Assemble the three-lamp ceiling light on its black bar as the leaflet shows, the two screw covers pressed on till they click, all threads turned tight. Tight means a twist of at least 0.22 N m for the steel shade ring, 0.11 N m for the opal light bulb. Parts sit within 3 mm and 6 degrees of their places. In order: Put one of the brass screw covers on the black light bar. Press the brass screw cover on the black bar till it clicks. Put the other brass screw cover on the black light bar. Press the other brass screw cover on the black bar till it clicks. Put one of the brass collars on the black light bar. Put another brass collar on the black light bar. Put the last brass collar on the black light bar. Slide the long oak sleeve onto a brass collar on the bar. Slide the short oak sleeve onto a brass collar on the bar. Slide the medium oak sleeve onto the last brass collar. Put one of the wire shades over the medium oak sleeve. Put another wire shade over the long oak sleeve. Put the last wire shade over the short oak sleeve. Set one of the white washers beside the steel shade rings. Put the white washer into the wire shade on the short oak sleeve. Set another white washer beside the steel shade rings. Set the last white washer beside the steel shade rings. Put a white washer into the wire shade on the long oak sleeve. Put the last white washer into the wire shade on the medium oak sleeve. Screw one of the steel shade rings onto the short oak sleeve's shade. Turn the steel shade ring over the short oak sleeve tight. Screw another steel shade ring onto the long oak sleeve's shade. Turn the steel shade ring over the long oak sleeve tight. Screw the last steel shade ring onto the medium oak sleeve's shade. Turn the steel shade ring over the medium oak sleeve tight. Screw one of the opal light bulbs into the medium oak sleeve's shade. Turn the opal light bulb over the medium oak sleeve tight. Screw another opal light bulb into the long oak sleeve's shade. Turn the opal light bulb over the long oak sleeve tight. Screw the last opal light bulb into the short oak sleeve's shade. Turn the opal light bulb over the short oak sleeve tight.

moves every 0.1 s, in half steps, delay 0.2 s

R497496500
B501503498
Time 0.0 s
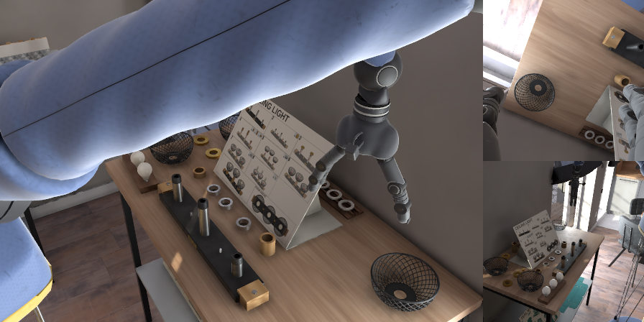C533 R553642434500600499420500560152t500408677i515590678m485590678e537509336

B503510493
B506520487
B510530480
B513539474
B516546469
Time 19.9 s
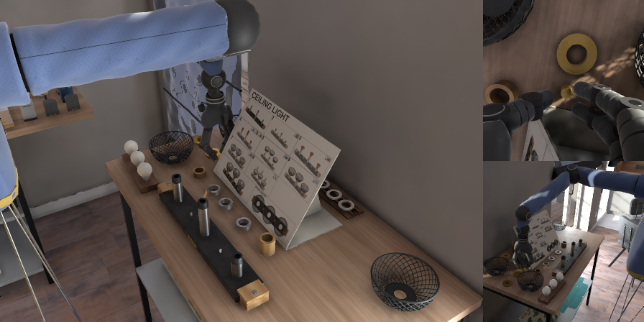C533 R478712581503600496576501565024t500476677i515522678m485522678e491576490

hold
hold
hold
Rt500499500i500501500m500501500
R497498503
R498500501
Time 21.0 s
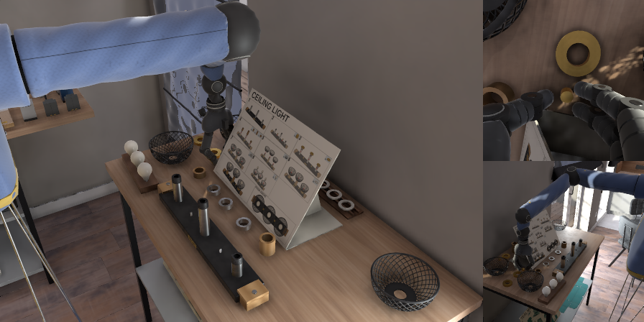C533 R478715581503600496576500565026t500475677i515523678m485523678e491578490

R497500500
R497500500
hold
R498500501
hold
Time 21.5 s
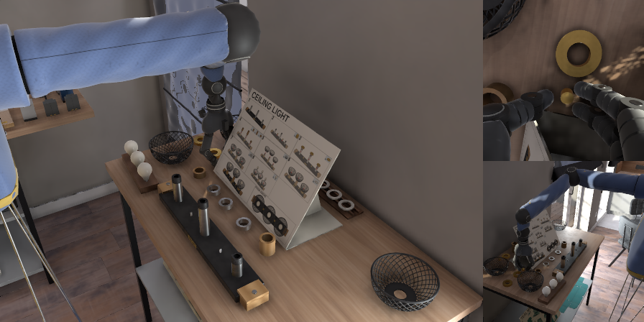C533 R478716581503600496576500565026t500475677i515523678m485523678e491579490

hold
Rt500504500i500497500m500496500
Rt500505500i500496500m500495500
Rt500505500
Rt500505500i500496500m500495500
Rt500505500i500496500m500495500
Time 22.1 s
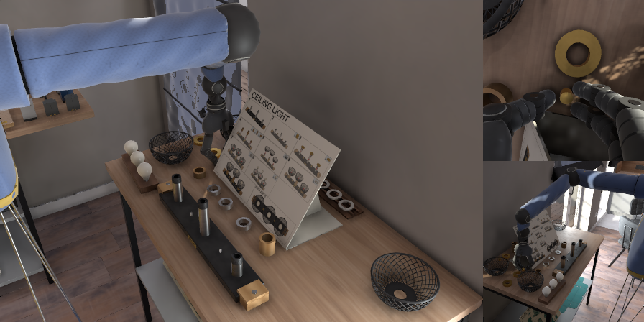C533 R478716581503600496576500565018t500479677i515520678m485519678e491579490

Rt500505500i500496500m500495500
Rt500505500i500496500m500495500
Rt500505500i500496500m500495500
R497500500t500500499i500501500m500495500
Rt500499500i500501500m500494500
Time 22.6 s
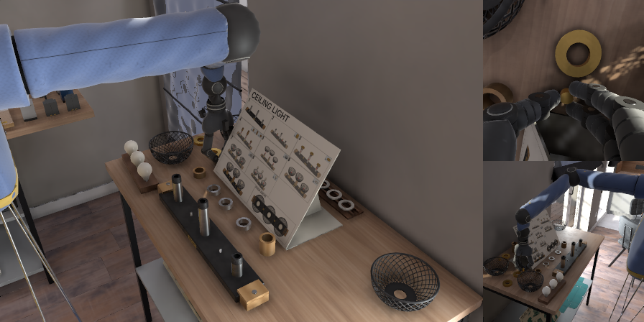C533 R478716581503600496576500565007t500485677i515516678m485514678e491579490

Rt500502499i500499499m500498499
Rt500506498i500496499m500498498
Rt500509497i500494498m500497497
Rt500510496i500493498m500495497
Rt500509497m500494498
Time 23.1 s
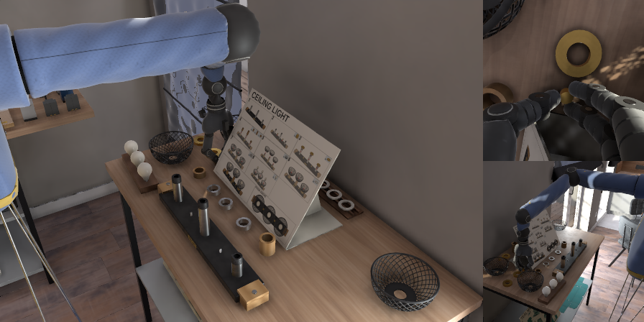C533 R478716581503600496576500565005t500486676i515516678m485512678e491579490

Rt500508497
hold
hold
R490480501499494498500
R480462501499486498500
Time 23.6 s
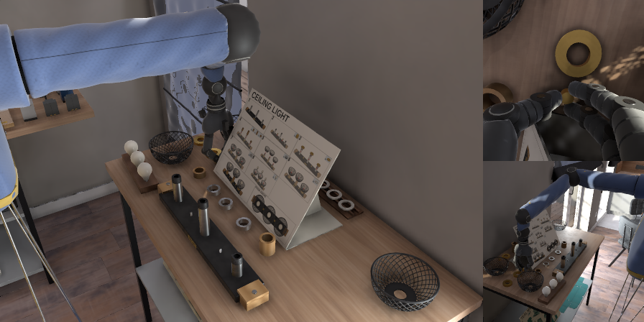C533 R478716581503600496576500565004t500487676i515516678m485511678e491579490

R466442500502468499500
R458430491500452500500e500436497
R462426472499444498500
R469430452499440498500
R484442429498436501500
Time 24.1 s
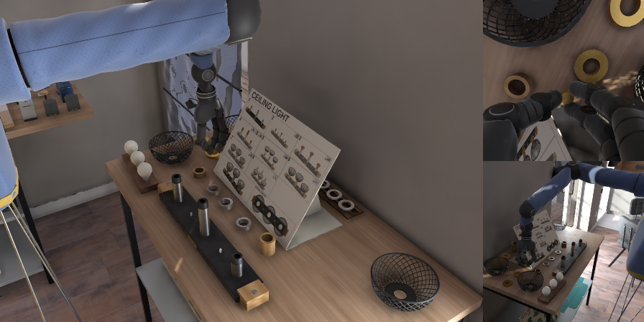C533 R470701578505600498550499587004t500487676i515516678m485512678e492564488

R498450412498434501500e524436424
R509460403498432501500e523444417
R515466398498430501500e524450405
R519472396498430501500e523456398
R522476394497430500500e520464395
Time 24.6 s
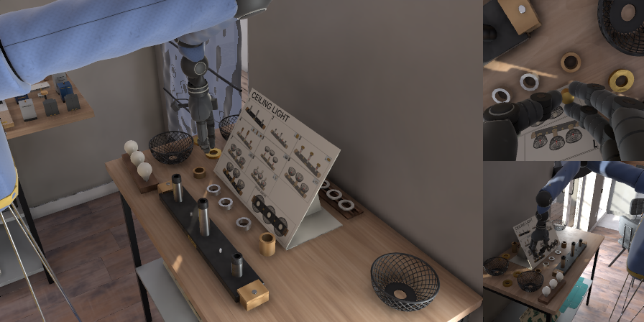C533 R470688554506600502488499599004t500487676i515516678m485511678e498547466

R522478394497430500500e515466395
R522476397497430500500e511468393
R525478397497430500500e507470388
R525482397498432501500e503474387
R527484397498432501500e498480385
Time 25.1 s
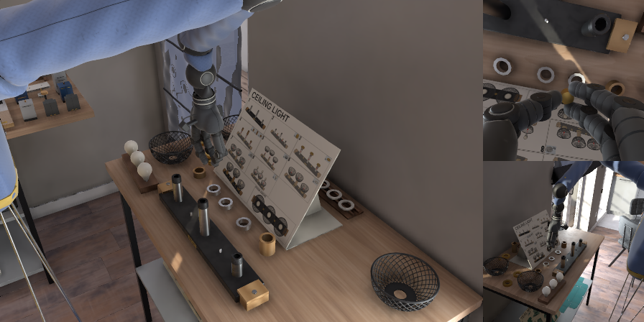C533 R477682522504600505424500565004t500487676i515516678m485511678e501536436

R529486399499430498500e494486383
R529492396499430498500e490492384
R526496398497430500500e487494390
R516506399497430500500e486506395
R502520398497430500500
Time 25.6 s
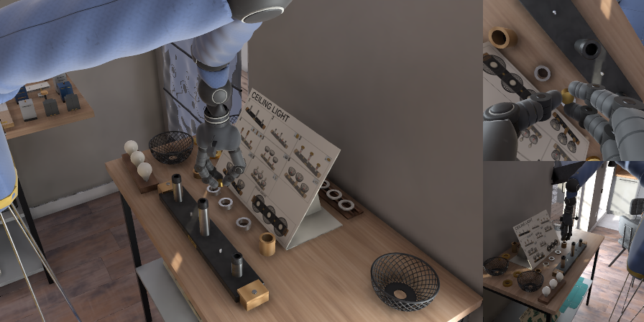C533 R485680496500600506401500510004t500487676i515516678m485511678e499532404

R488530410499434498500e492558399
R475538422499440498500e495590396
R474538443500454500500e494588420
R480530464500472500500e495566449
R487516485499486498500e499538480
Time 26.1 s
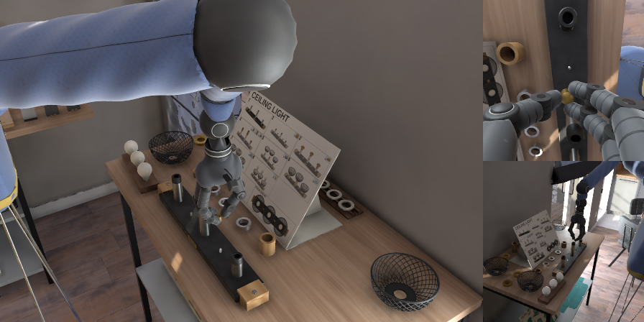C533 R482689473497600506411500454004t500487676i515516678m485511678e496547377

Re499516493
hold
hold
R497498500
hold
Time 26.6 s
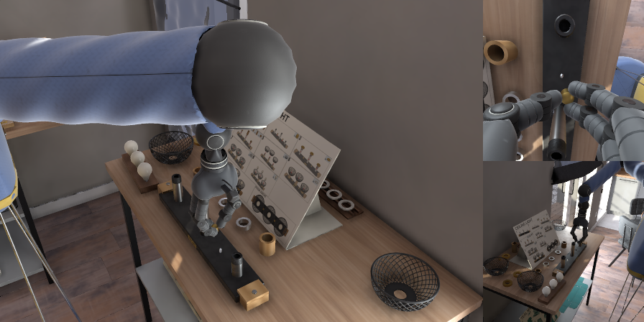C533 R480692471497600505414500449004t500487676i515516678m485511678e496552374

hold
R498498501
hold
Rt500507498i500492497
hold
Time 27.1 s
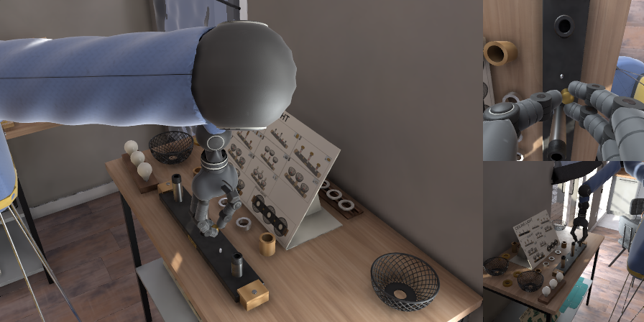C533 R480692471497600505414500449004t500487676i515516678m485511678e496552374

hold
R503516500e501530489
R508536501e504558489
R508550501e503576482
R506552500500500500500e502566487
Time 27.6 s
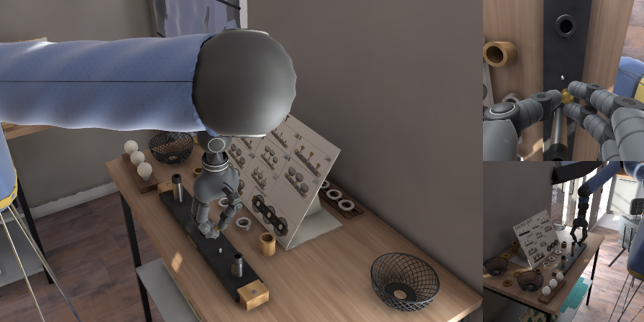C533 R481696471497600505414500449004t500487677i515515678m485511678e497558374

R500544500e502546496
R500528503
R496518501
R496512501e497528487
R497512500e497534487
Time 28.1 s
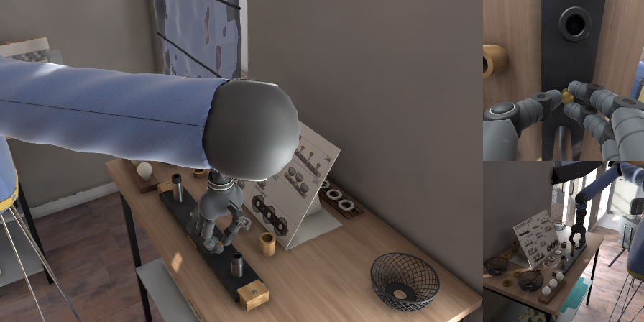C533 R483707471496600505414499449004t500487677i515515678m485511678e498568374

R497514500e498530491
R497508500
hold
hold
Rt500506498i500495499m500496499
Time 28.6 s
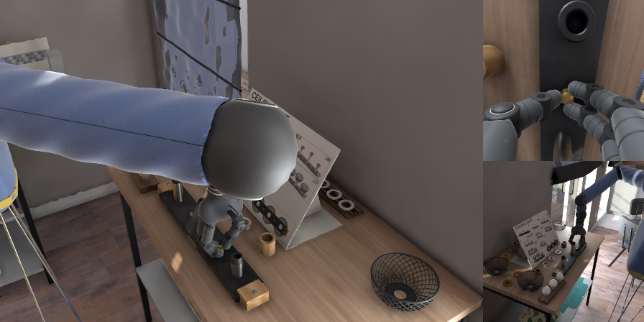C533 R483710471497600505414500449004t500486677i515515677m485511678e498574372

Rt500502499i500498499m500499499
Rt500499500i500501500m500501500
Rt500498500i500502500m500502500
Rt500497500i500504500m500504500
Rt500496500i500505500m500505500
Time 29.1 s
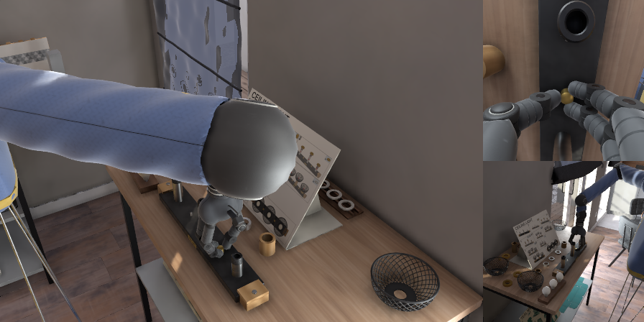C533 R483710471497600505414500449007t500485677i515516678m485512678e498574372

Rt500494500i500506500m500508500
Rt500494499i500503500m500506500
Rt500494499i500500501m500503500
Rt500497499i500499500
Rt500501500
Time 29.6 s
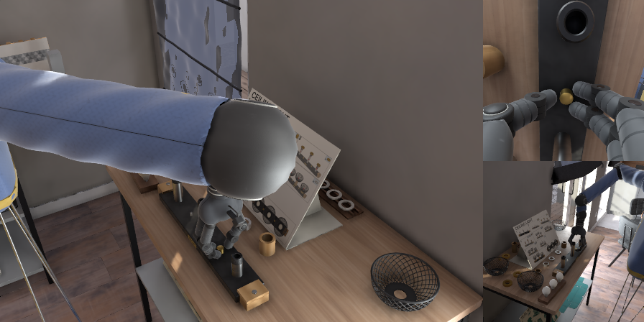C533 R483710471497600505414499449021t500477676i515521678m485520678e498574372

Ri500499500
R498494501
R498482501
R494472500i500499500
R482472492
R468480485
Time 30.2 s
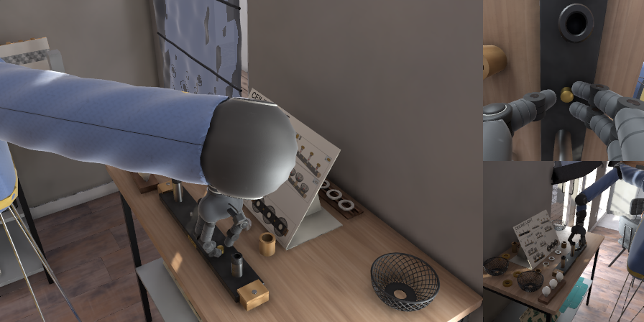C533 R483707471497600505414500449019t500479676i515520678m485520678e497572371

R467494483
R475504487
R488506495
R496506498
R497508500
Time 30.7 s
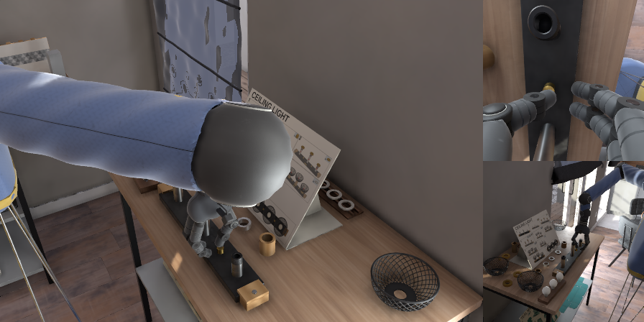C533 R477706467497600505414500449018t500479676i515520678m485520678e496573368

R496510501
Rt500499501
R496506498t500499502
R496494498
R496482498
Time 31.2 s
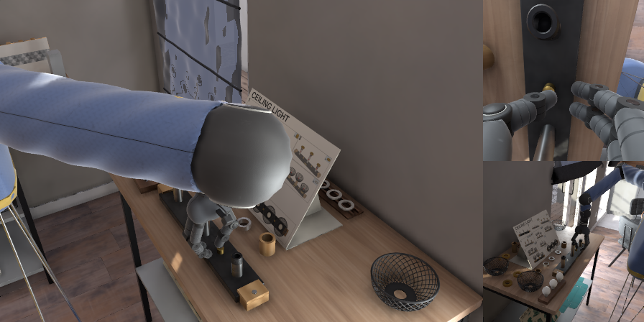C533 R477706467498600505414501449017t500480676i515520678m485520678e496573368

R497482500e499488498
R497490503
Rt500500499
hold
hold
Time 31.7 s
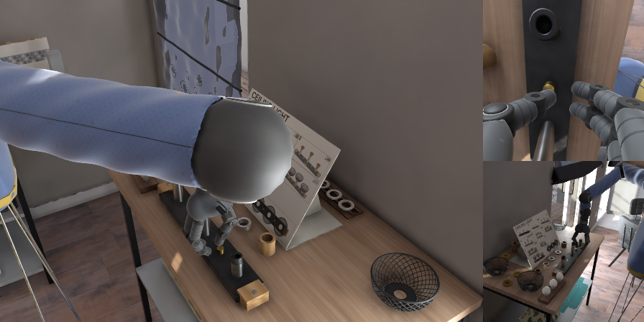C533 R477704467497600505414500449018t500479677i515520678m485520678e496571368

hold
R497496500
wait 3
R497472503t500499500i500501500m500501500
R495446504
R491424513
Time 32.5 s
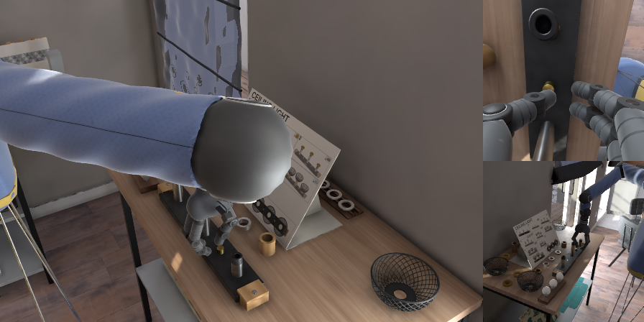C533 R477702467497600505414500449018t500479676i515520678m485520678e495570367

R487412525e500456506
R480414547498508501500e510450533
R475426569498516501500e520458560
R472448587498518501500e528468584
R469472596500518503500e528480597
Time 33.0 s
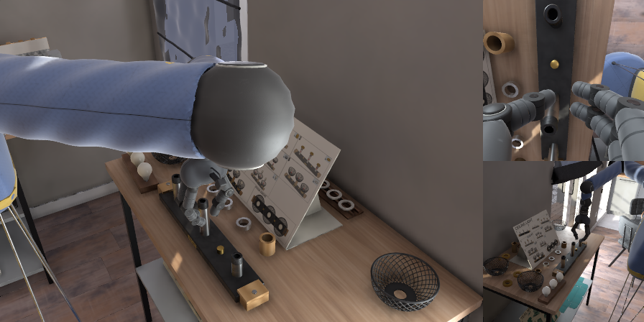C533 R473680477497600505411500454020t500478676i515521678m485521678e497559375

R468486601501520502500e526490607
R467494600501520502500e522498608
R467496600501518502500e518502603
R467498600501518502500e514506602
R466498601501520502500e509506603
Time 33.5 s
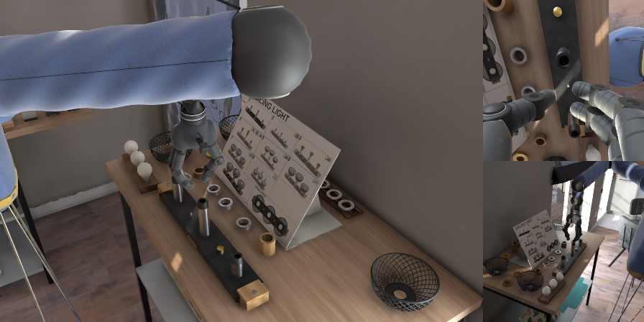C533 R465677504497600506404499471020t500478676i515521678m485521678e505555406

R466496601503520500500e504508602
R467496600503518500500e498506599
R467498603501518502500
R468498601501520502500
R471498601503520500500
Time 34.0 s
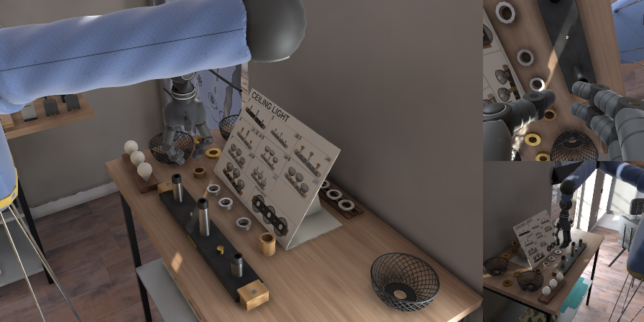C533 R456677535497600506400497491020t500478676i515521678m485521678e505555437

R480500602503518500500e487510586
R490504601503518500500e483510584
R502506604503520500500e483516575
R514510602503520500500e482522571
R527512598503518500500e483522563
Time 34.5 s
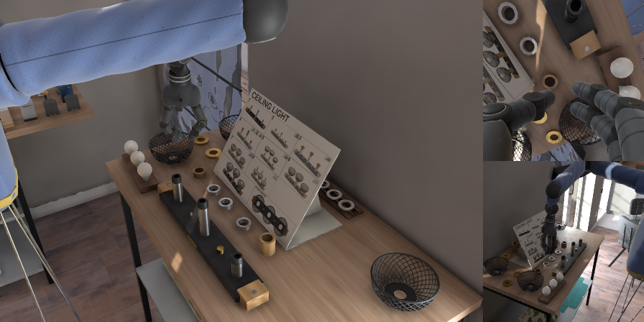C533 R454678561497600508400496508020t500478676i515521678m485521678e501558463

R537514595502518499500
R544516591503520497500
R549516590504520499500
R555516585504520499500
R559518581503518497500e475524556
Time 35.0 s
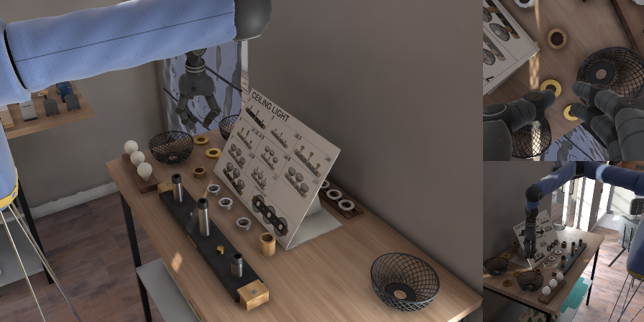C533 R467683589498600509404495528020t500478676i515521678m485521678e495564481

R565520579503518497500e473518555
R570520575503520497500
R576520567503520497500
R584520557503518497500
R590520546502512499500
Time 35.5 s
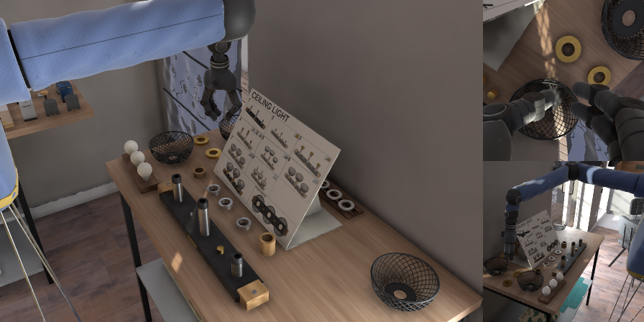C533 R486690610499600510411495545020t500478676i515521678m485521678e487570496

R594520535
R594522517
R593520494e489520515
R576514466e508512488
R558508448e522508465
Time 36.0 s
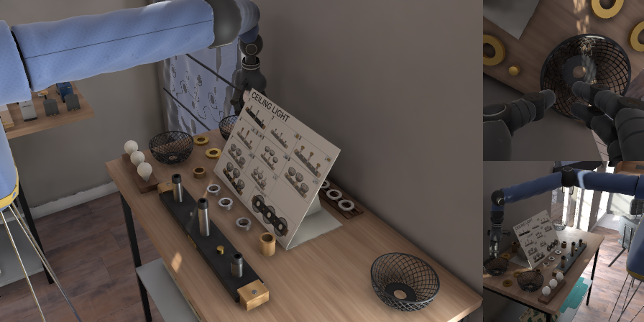C533 R509696616499600510412494548020t500478676i515521678m485521678e481577506

R545510445e524508461
R536522450e521518466
R528522465e511520482
R522520476e501520492
R509516487e497518503
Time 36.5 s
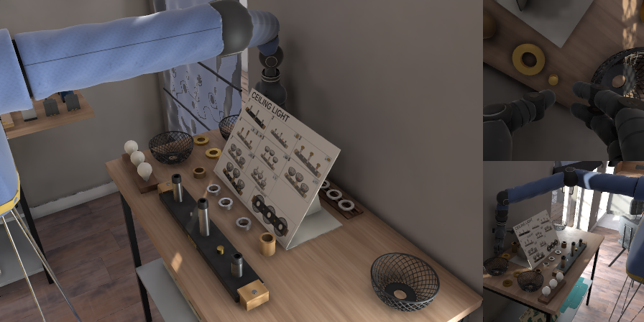C533 R522701603500599511412495548020t500478676i515521678m485521678e488579495

Re495516507
hold
hold
hold
hold
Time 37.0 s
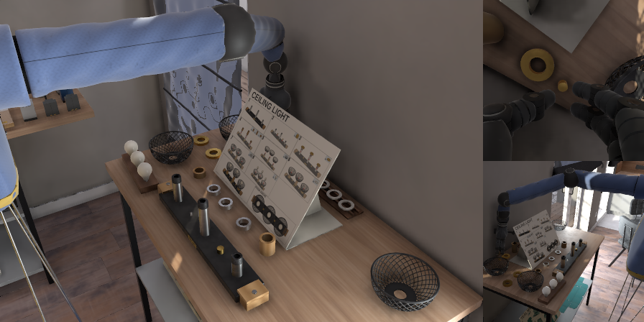C533 R523703601500599511412495548020t500478676i515521678m485521678e488580494

R497510503
R498522504
R498528504
R500528506502502499500
R500528506
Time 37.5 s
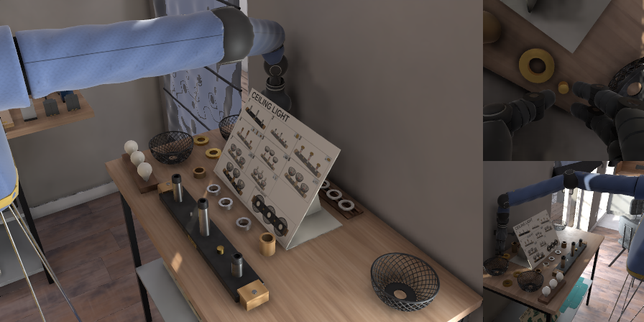C533 R524707602500599510412495548020t500478676i515521678m485521678e487583496

R498526504
R498524501
R497524500
hold
R497502500
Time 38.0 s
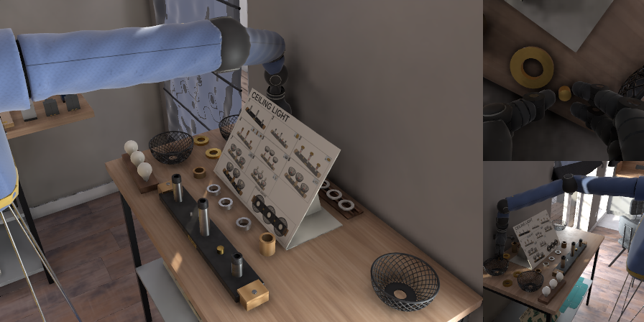C533 R524715602500599511413495549020t500478676i515521678m485521678e485589498

hold
Rt500503500i500496500m500496500
Rt500504500i500495500m500495500
hold
Rt500504500i500495500m500495500
Rt500504501i500495500m500495500
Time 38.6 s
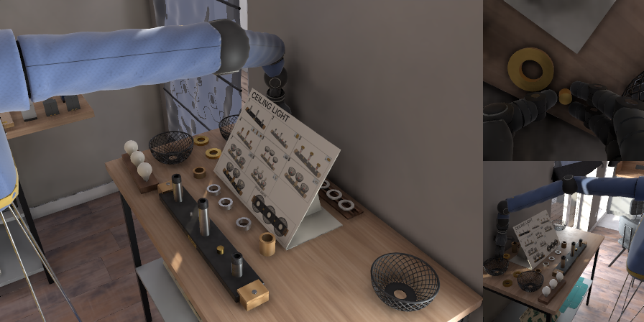C533 R524716602501599511413495549012t500482676i515516678m485516678e485589498

Ri500495500m500495500
Rt500499500i500495500m500499500
Ri500495500
Ri500494499m500500499
Rt500505499i500499499m500497499
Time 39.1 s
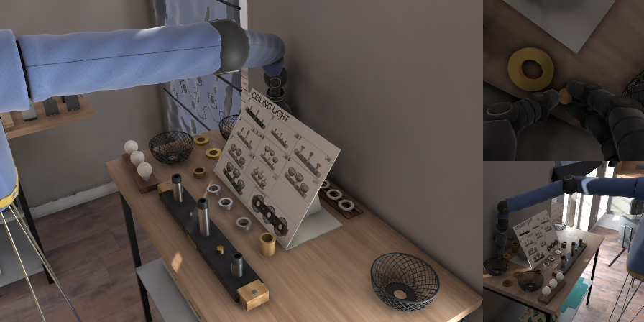C533 R524716602501599511413495549008t500482677i515512679m485514679e485589498

Rt500508498i500497498m500494498
Rt500511497i500495498m500493498
Rt500509497i500494497
hold
Rm500493497
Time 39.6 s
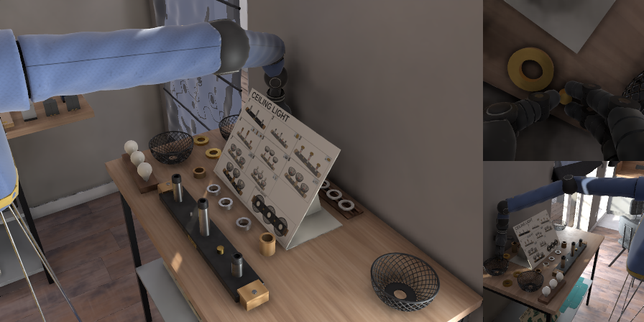C533 R524716602501599511413495549004t500485676i515511678m485513678e485589498

hold
hold
R494482500
R494464500
R493450501
R487448503
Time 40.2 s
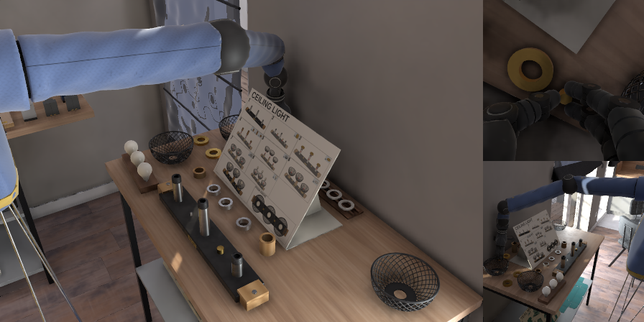C533 R524714603501599511413495549004t500485676i515510677m485512678e486587497

R481446511e495470515
R474448522
R466456534
R459464544
R448472547
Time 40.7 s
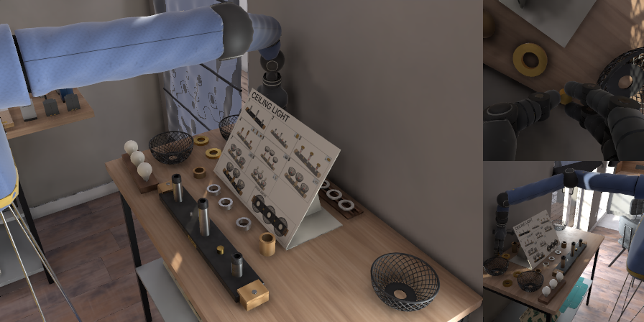C533 R520700606501599511413495549004t500485676i515510677m485512678e486578498

R433478545
R416478522
R402474497
R401472472e521478469
R405472455498498501500
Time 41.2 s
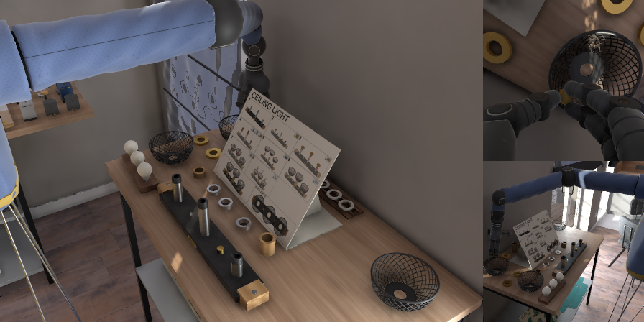C533 R502694615501599511413495549004t500485676i515510677m485512678e484575502

R411474442498490501500
R418476436498484501500
R424476428497478503500
R429478421497472503500e523474451
R437478415496468501500e525472444
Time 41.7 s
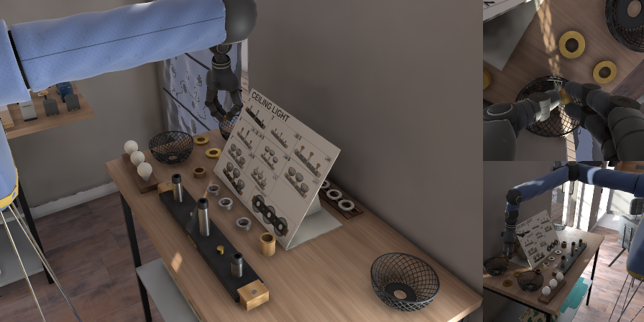C533 R478687601501599511409496541004t500485676i515510677m485512678e492568488

R446476410496468501500e524476442
R449478407497468503500
R451480407497468503500
R456480403496468501500
R460480402496470501500
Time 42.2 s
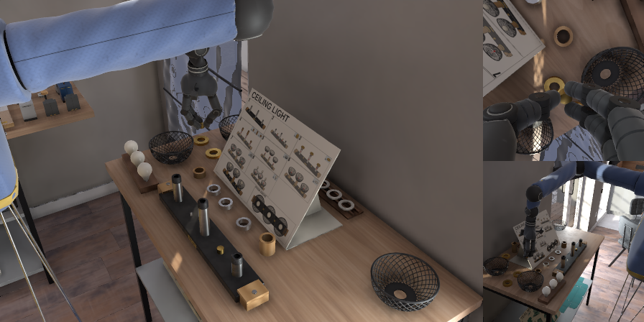C533 R461680574498600510401497510004t500485676i515510677m485512678e499561471

R468484398496470501500e518478432
R478486395496468501500
R488490394496468501500
R496494395497470500500
R506496394497468500500e511486409
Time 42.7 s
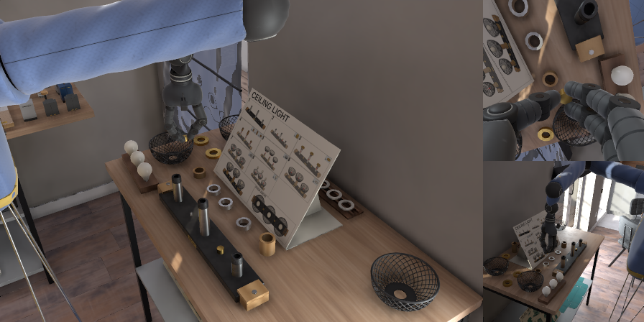C533 R454676549496600507401498484004t500485676i515510677m485512678e503555451

R512500395497468500500
R513506396497470500500
R513518399496472498500
R512538413496478498500
R509556434497488500500e504536441
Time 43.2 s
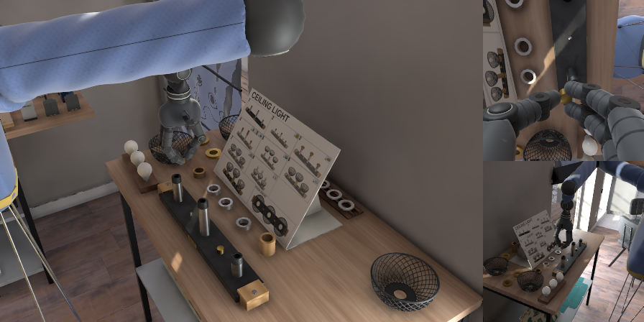C533 R456677520496600505410498456004t500485676i515510677m485512678e506554424

R503556463498494501500e502538469
R500546487e502534490
R499526498
hold
hold
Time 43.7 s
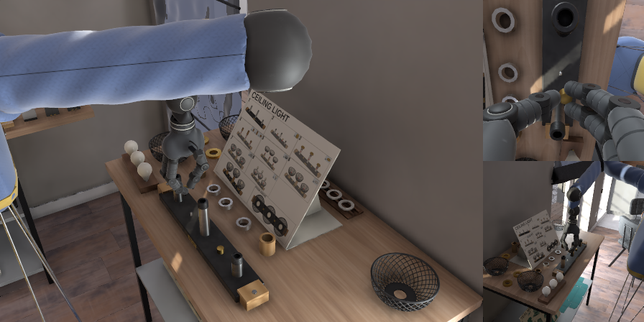C533 R458691508495600503414497448004t500485676i515510677m485512678e507562417

hold
R502516499
R509538498
R510552499
R506552500
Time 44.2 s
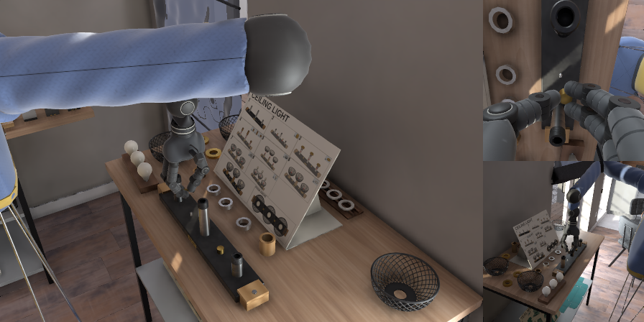C533 R459694507495600503414497448004t500485676i515510677m485512678e507566417

R500544500e501528502
R497530500
R497520500
R497514500
R497512500
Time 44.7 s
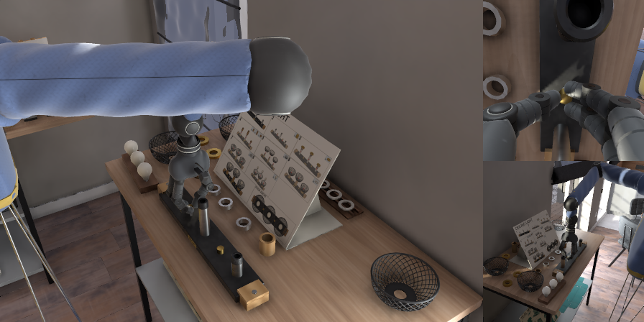C533 R460706507495600503414497448004t500485676i515510677m485512678e507573418

R498510501t500506498i500496499m500496499
R497508500t500505498i500497499m500498500
R497508500i500496499m500497500
Rt500506498
Rm500496499
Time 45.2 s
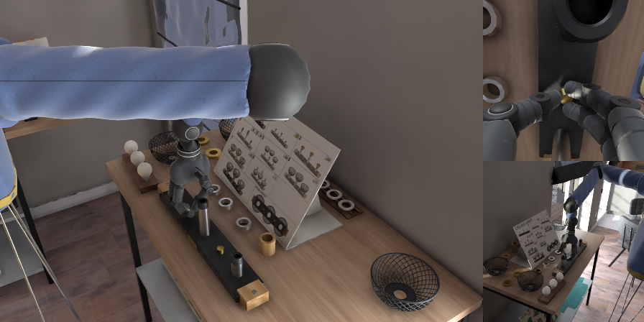C533 R460708507495600503414498448002t500486676i515510677m485510677e507574418

hold
hold
hold
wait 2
R497492500
R494476500
